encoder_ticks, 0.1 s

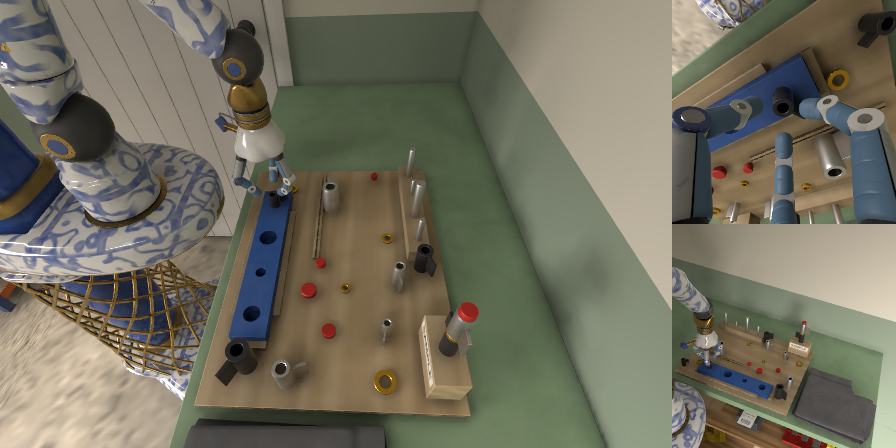R joints -1 6 4 136 -1 37 -25, 360 24 941, 0 0 -100, 86 50 0, 36, tips 0 -29 145, 21 12 145, -21 12 145. Torso joints 535. Base. Camera 532 -466 1402, -6 64 -76, 100 4 -4
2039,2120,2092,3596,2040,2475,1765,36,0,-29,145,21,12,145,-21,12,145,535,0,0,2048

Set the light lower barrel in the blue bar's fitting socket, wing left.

2038,2124,2092,3597,2039,2470,1765,34,0,-27,146,20,11,147,-20,11,147,535,0,0,2048
